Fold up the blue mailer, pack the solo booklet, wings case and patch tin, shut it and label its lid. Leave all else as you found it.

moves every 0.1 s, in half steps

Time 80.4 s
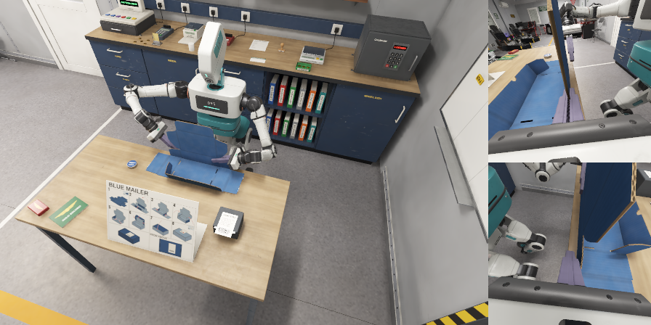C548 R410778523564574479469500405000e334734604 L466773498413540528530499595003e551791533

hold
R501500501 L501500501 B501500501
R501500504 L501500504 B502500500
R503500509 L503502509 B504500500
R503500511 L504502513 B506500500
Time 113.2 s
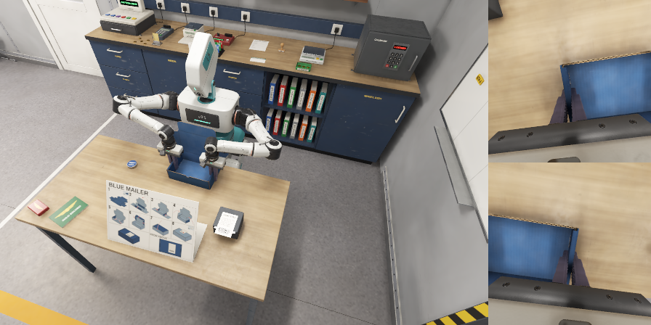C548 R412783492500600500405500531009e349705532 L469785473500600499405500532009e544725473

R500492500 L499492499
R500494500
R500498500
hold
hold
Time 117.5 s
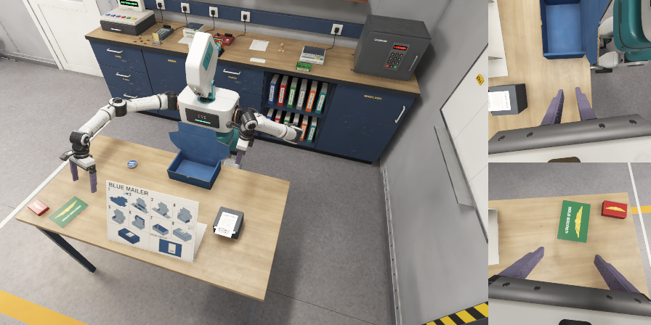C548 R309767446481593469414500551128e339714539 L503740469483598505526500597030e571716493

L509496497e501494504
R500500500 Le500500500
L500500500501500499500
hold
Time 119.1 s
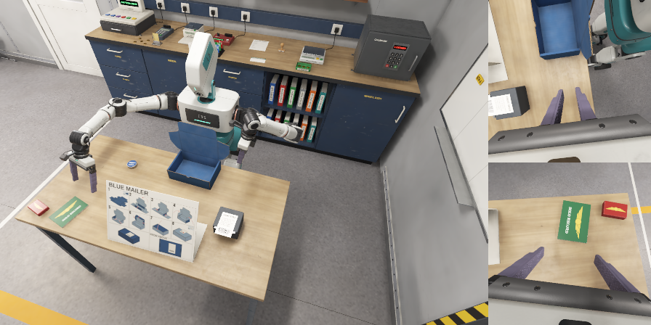C548 R309767446482593469414500551128e339714539 L505740469484598506531500595030e571716494

R494500511 L508500503 B501500508
R490502515500502500500 L506500503500498500500 B501500510
R486500520500504500500 L506500503 B501500512
R483500522500504500500 L506500503500498500500e508494511 B502500514
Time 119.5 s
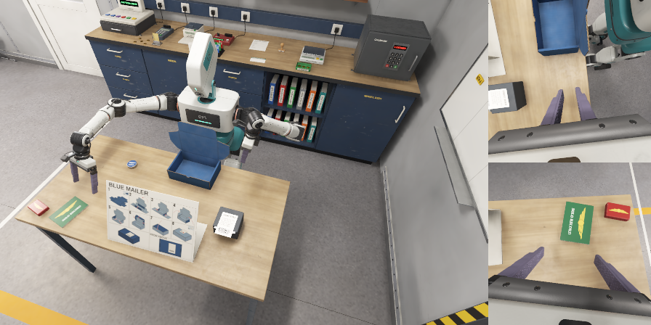C548 R311767444482593469413500550128e338714538 L509740470483598505527500596030e574717498

R481500527500504500500 L506500503e508496511 B502500515
R478500532500506500500 L506500503 B502500517
R474500536500506500500 L506500503500498500500 B502500518
R471500539500506500500 L506500503 B502500520
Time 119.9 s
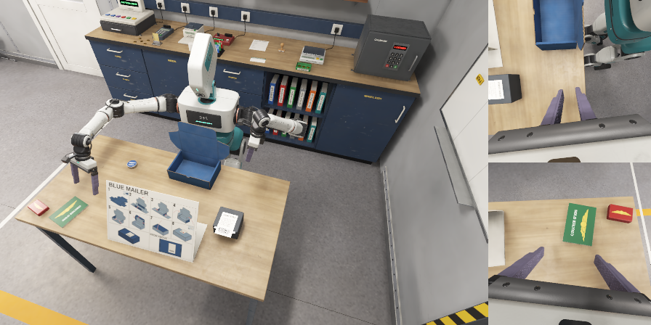C548 R312767442482593469413500549128e335715537 L515740473483598504522500598030e579716504

R468500542500506500500e480496536 L506500503 B502500521
R467500543500508500500 B502500522
R465500547501508499500 L503500503500498500500 B502500522
R462500550501508499500 B502500523
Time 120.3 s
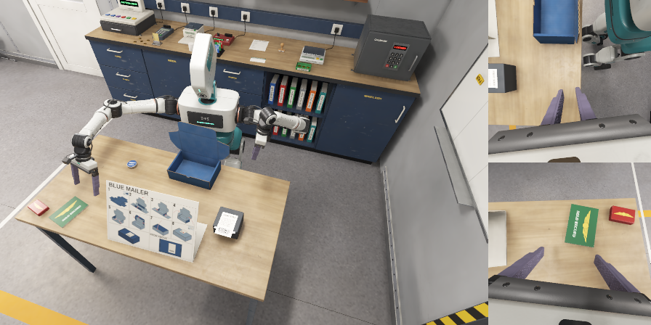C548 R313767441483593468412500548128e333715536 L523740477483598502513500599030e584716512

R461500552500510500500 L501498501 B503500523
R461500552500510500500 L503500500 B503500524
R459500553500508500500 L503500500 B503500524
R459500553500508500500 B502500524
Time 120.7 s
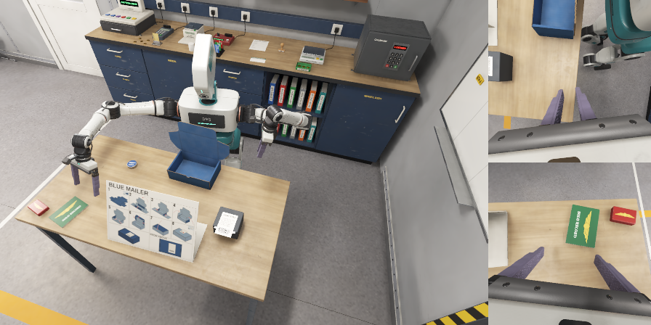C548 R314767440483593468412500548128e330717536 L530740480482598501505500600030e588717520

R458500554500510500500 B502500524
R458500554501510499500 B502500523
R459500553501510499500 B503500522
R461500552500510500500 L499500499 B503500522
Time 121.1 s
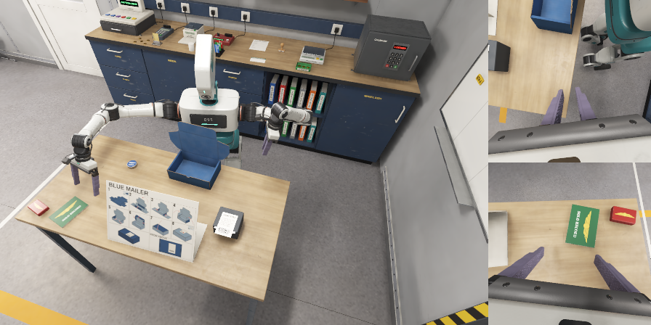C548 R314767441483593468412501548128e328720535 L536740484482598500498500600030e591717528

R460500550501510501500 L497500497 B502500521
R461500549501508501500 B502500519
R464500546500508500500 L497500497500502500500 B502500518
R465502545501508499500 L497500497 B502500517
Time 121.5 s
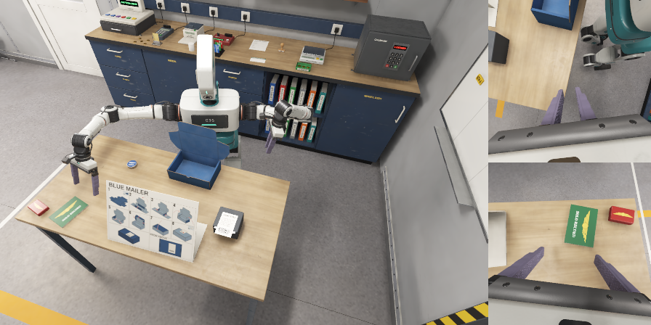C548 R313767441482593468413500548128e327724535 L540740487482598499493500600030e593716535

R468500542501508499500 L497500497 B501500516
R471500539500506500500 L496500496 B501500514
R474500534500506500500 L496500496500502500500 B501500512
R475500529500506500500 L496500496 B501500510
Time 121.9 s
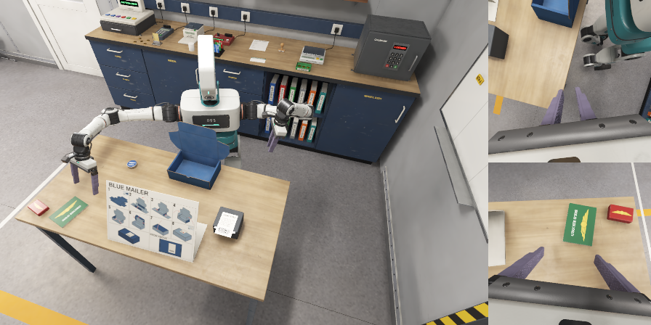C548 R312767443483593468413500549128e326727535 L544740490482598498490500599030e594716539

R477500528501506501500 L494500494500502500500 B501500508
R481500524 L493500496 B501500506
R487500518500502500500 L494500494500502500500 B501500504
R488500514500502500500 L496500496
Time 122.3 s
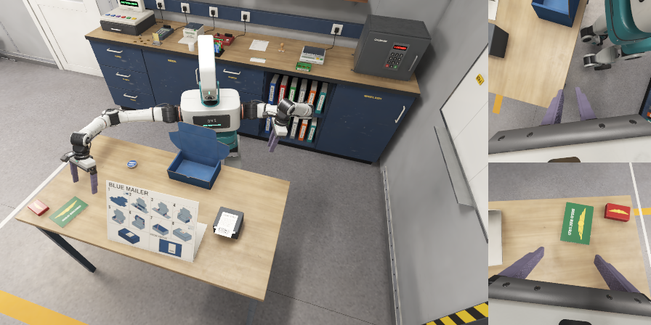C548 R311767444482593469413500550128e326730536 L544740490482598498489500599030e594716540

R491500511500502500500 L496500496500502500500
R494500508500502500500 L496500496
R494500506 L496500496
hold
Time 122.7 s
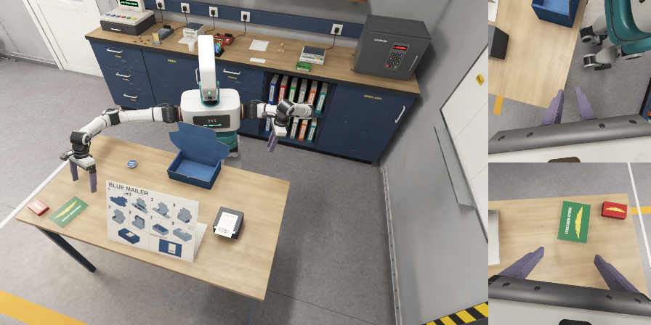C548 R309767446481593469414500551128e326730537 L543740489482598498490500599030e594715539

hold
hold
R481510471
R461520443
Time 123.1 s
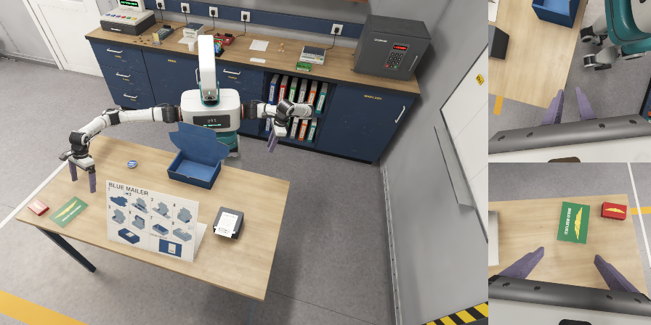C548 R307767444482593469414500551128e326729535 L543740489482598498490500599030e594715539

R453524431
R453522431500498500500
R454522433
R457522436
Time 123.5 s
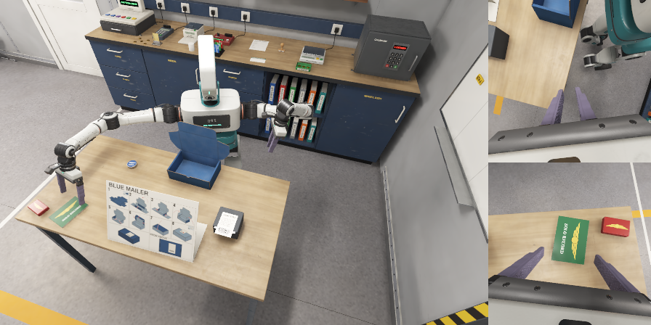C548 R297773429483594470414501550128e332724520 L543740489482598498490500599030e594715539

R474514459
R490504484
hold
hold
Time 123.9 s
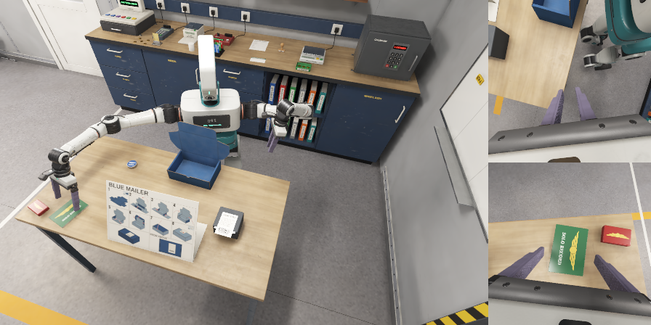C548 R294774424482594469414500550128e335723513 L543740489482598498490500599030e594715539

R495526489499502501500
R492552480500504500500
R490558479
R492544483
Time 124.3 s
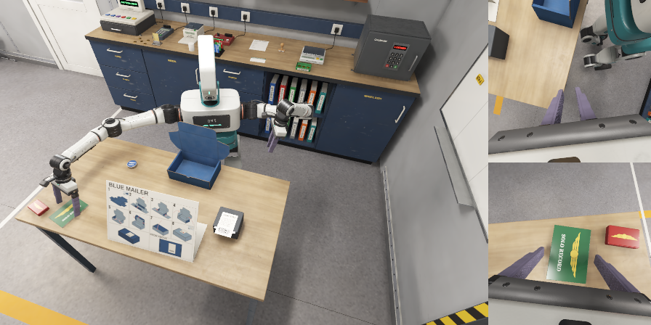C548 R293782421482594470414500552128e338725509 L543740489482598498490500599030e594715539

R494524491499500501500
hold
R500500500
R500500500500500500468
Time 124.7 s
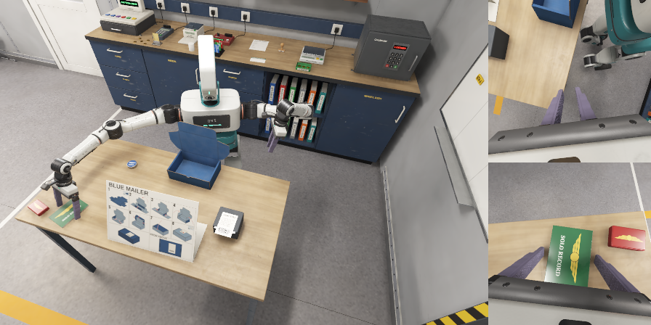C548 R292786420481593469415500552128e338726507 L543740489482598498490500599030e594715539

R500500500
hold
hold
hold
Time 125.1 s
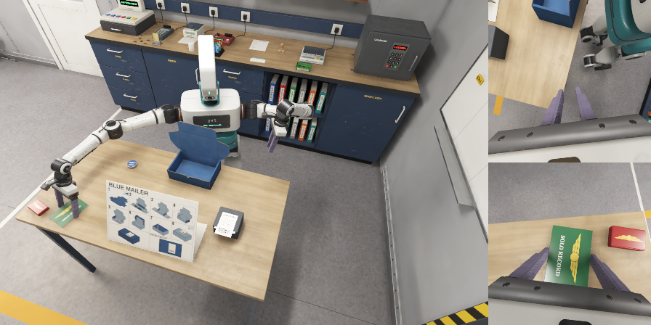C548 R292786420481593469415500552105e338726507 L543740489482598498490500599030e594715539

hold
hold
hold
R534482512500488500500
R566462525500476500500
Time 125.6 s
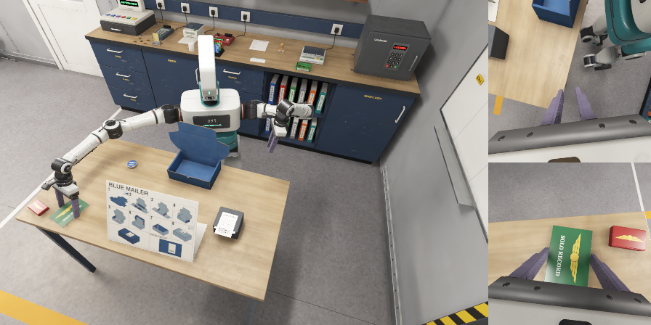C548 R292786420482593469414500551105e336726511 L543740489482598498490500599030e594715539

R583450534500470500500
R596444538501466499500
R607438541501462499500
R612434544500460497500
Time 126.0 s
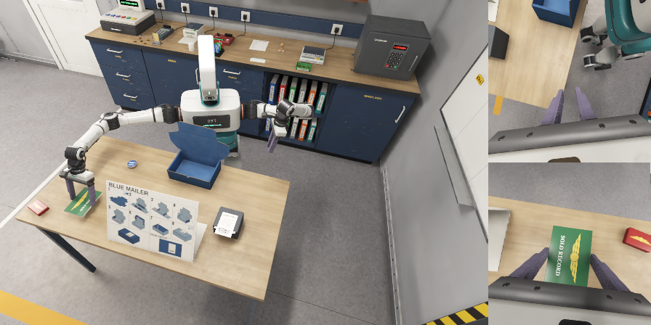C548 R315773428490593465403499526104e329726525 L543740489482598499490500599030e594715539

R614438546500460497500
R614448546503460497500
R617458546503460497500
R619470546501460499500
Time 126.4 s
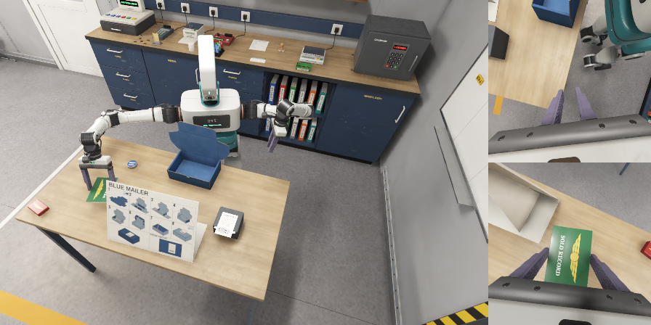C548 R336762437499593464400500500104e327727531 L543740489482598499490500599030e594715539

R622482549501458499500
R626492547501458499500
R628500549501460499500
R629502550501460499500e504488496
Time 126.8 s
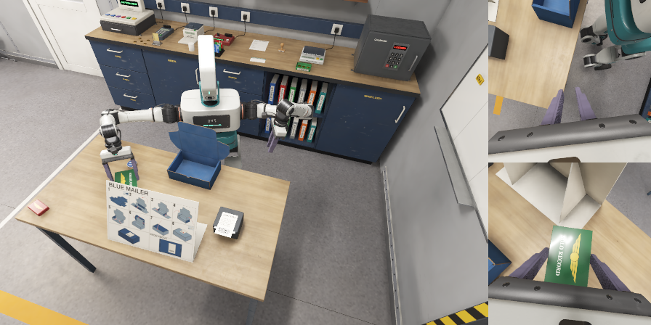C548 R366759449511593465405499467104e327728533 L543740489482598498490500599030e594715539

R629504550503458497500e504482487
R628502549503458497500e506480480
R628504549501460499500
R628502549500460497500
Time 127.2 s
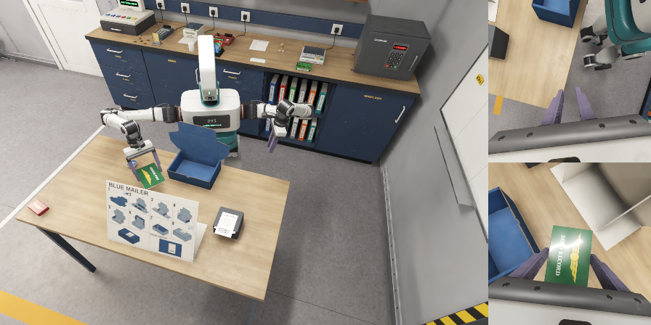C548 R393760460520593471419499441104e329723528 L543740489482598498490500599030e594715539

R629502550500460497500
R629502550501460499500
R628502549501458499500e541454436
R628502549501458499500e546452433
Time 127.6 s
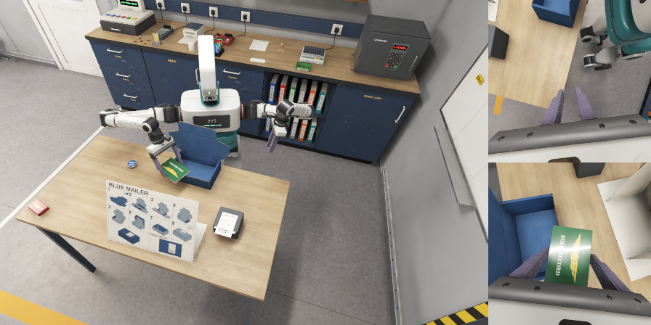C548 R420761470528594478441499420104e335715516 L543740489482598498490500599030e594715539

R629502550500460497500e561452427
R629502550500460497500
R612502544501464499500
R566500525503480497500
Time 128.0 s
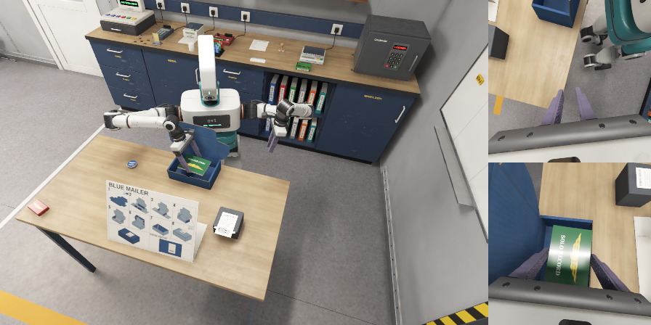C548 R446762481532594487466499406104e350705500 L543740489482598498490500599030e594715539

R524498507501494496500
R503498500
hold
R501510499500498500500
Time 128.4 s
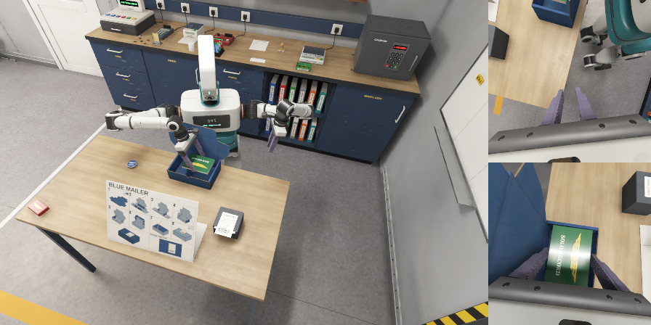C548 R449762482534593489468500405104e352705499 L543740489482598498490500599030e594715539

R499544499500496500500
R499576499500496500500e494528491
R499590499e496532490
R500584500e499532487
